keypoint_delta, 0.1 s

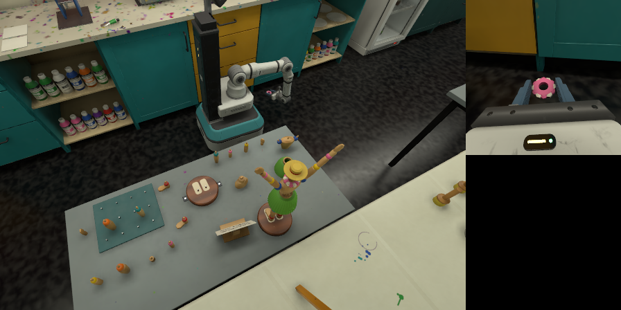R 368 1517 1810, -56 32 76, 79 -6 61, 48. Base. Camera 1662, 1 82 57, 100 -1 0

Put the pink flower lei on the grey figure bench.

R509469453492488489468484487
